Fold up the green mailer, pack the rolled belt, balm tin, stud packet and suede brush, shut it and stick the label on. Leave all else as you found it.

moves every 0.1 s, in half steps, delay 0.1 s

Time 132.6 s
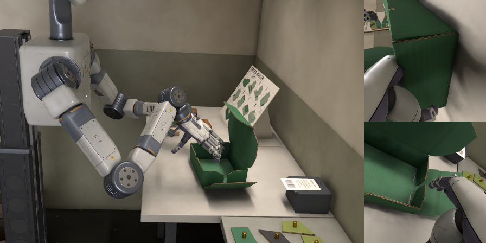C520 R520657586492600501599508490096t515478618i521615620m504620618r488622613l469621588e466652526 L545677646580559502497501600030t515475624i521430625m504431625r488430621l472428609e436656705

Rt501504502r500492504
Rl501495504
R505502497500494500500m500498501l501496503
R521510478503474497500
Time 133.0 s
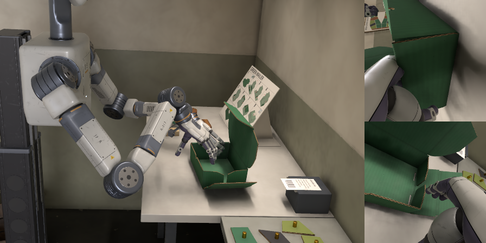C520 R520657586492600501599509490096t515488623i521606624m504607625r488609621l471608600e466652526 L545677646580559502497501600030t515475624i521430625m504431625r488430621l472428609e436656705

R535516457505452494500
R545518441506440492500
R549512434505436491500
R551506428505436491500
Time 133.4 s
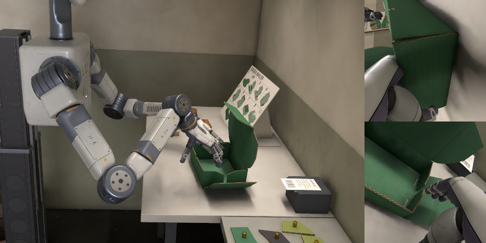C520 R525659579494600501598505517096t515488623i521606624m504606625r488607621l472605602e462650514 L545677645580559502497501600030t515475624i521430625m504431625r488430621l472428609e436656705

R550498422505436491500
R553492419508436491500
R554488418508436491500
R556488416506438489500
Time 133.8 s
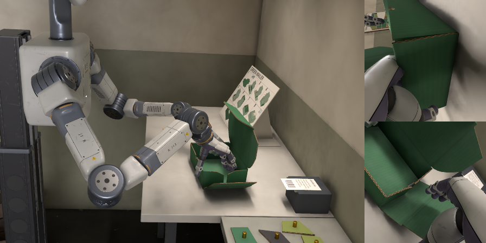C520 R535659564500600503581499558096t515488623i521606624m504606625r488607621l472605602e458642499 L545677646581559501497501600030t515475624i521430625m504431625r488430621l472428609e436656705

R554488415506438489500
R554490415506436489500
R553494419505436491500
R550508430505436491500
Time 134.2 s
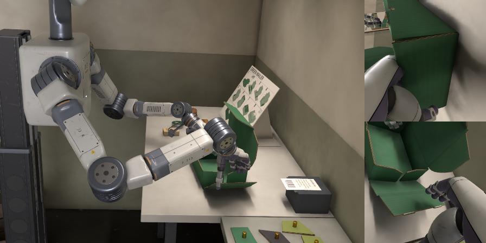C520 R545657547504600508548491587096t515488623i521606624m504606625r488607621l472605602e461634495 L545677646581559502497501600030t515475624i521430625m504431625r488430621l472428609e436656705

R544526440505436491500
R535546457505440491500
R529560467503444490500
R518562491501458493500
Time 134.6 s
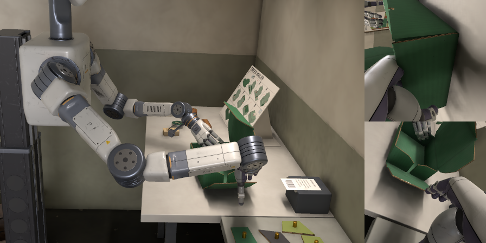C520 R554661535506599514506485599096t515488623i521606624m504606625r488607621l472605602e474627503 L545677646580559502497501600030t515475624i521430625m504431625r488430621l472428609e436656705

R509556518501472496500
R503540525
R501520514498496499500
hold
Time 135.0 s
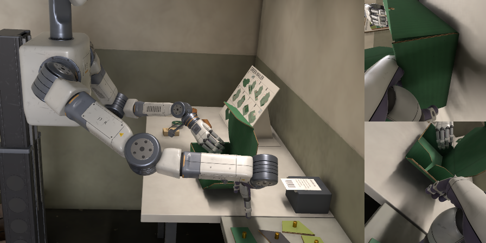C520 R556671536506598517484484597096t515488623i521606624m504606625r488607621l472605602e482624512 L545677646580559502497501600030t515475624i521430625m504431625r488430621l472428609e436656705

hold
hold
hold
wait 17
R499496520516500500500
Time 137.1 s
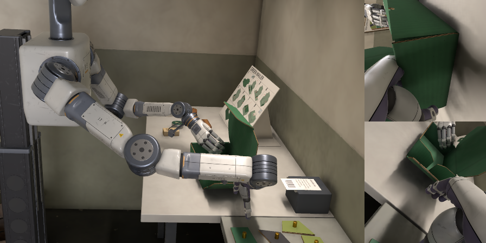C520 R556672536506598517484485597096t515488623i521606624m504606625r488607621l472605602e481624512 L545677646580559502497501600030t515475624i521430625m504431625r488430621l472428609e436656705

R495492537530500498500
R496494530524500499500
R499500514510500500500
Rm501502499
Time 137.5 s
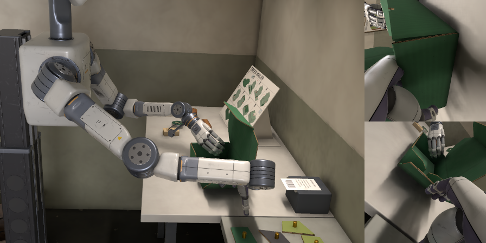C520 R555670541507595530484471594096t515488623i521606624m503605626r488607621l472605602e480627512 L545677645581559501497501600030t515475624i521430625m504431625r488430621l472428609e436656705

R502506504
Rm501503499
hold
Rm501502500
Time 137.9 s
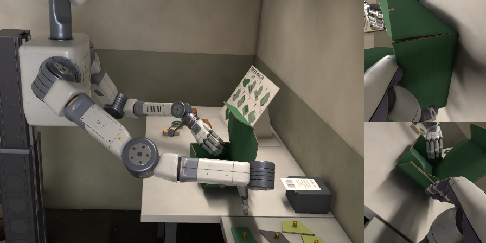C520 R555670542507595531484470594096t515488623i521606624m503606625r488607621l472605602e480627512 L545677645581559501497501600030t515475624i521430625m504431625r488430621l472428609e436656705

Rm502502500
hold
hold
Rm501500501
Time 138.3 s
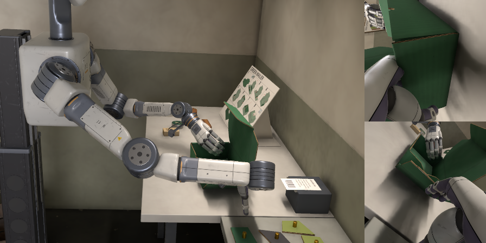C520 R555670542507595531484470594096t515488623i521606624m504608625r488607621l472605602e480627512 L545677646581559501497501600030t515475624i521430625m504431625r488430621l472428609e436656705

Rm499499500
Rt500502501i500498501m499497501r500498500l500499501
R500500513514502499500t500515501i500485501m499487500r500487500l500491505
R496494533535504498500
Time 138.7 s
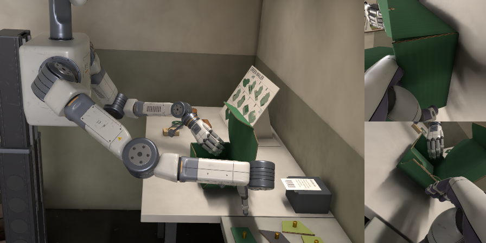C520 R555670542507595531484471594096t515488623i521606624m505607625r488607621l472605602e480627513 L545677646580559502497501600030t515475624i521430625m504431625r488430621l472428609e436656705

R494486549538506492500m500489500r500488500l500491504
R494472555522510482500
R492464558507514475500t500503499i500499500m499500500
R490464556502514473500t500512498i499493501m500499500
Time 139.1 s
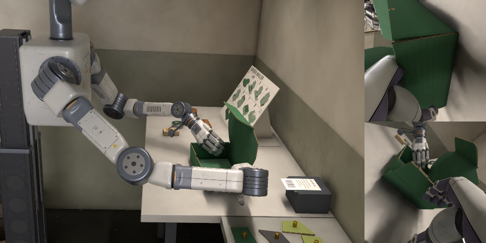C520 R554667551514586548485454587073t515504626i521591625m504593626r488592621l472594607e475635512 L545677645580559501497501600030t515475624i521430625m504431625r488430621l472428609e436656705

R491470555502514473500t501527497i499486500m500495499
R493476556502512473500t500497500i500501500m500497500
R493482559502512473500
R493488562502512473500m500501500e465532502
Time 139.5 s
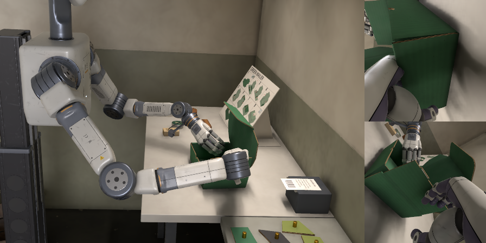C520 R552660562535581546485456589049t516521624i520581625m504589625r488592621l472593607e464644509 L545677645580559501497501600030t515475624i521430625m504431625r488430621l472428609e436656705

R495494563502512473500m500501500
R496498561499512473500i500501500
R499500546499510479500m500501500
R501500521i500501500
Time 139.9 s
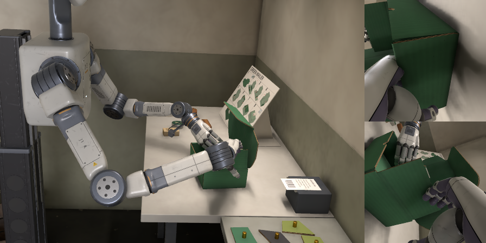C520 R552657574554573542485459590071t515504625i521590625m504590625r488592621l472593607e458651511 L545677645581559501497501600030t515475624i521430625m504431625r488430621l472428609e436656705

Ri500502500
Ri500503500
hold
Ri500503500
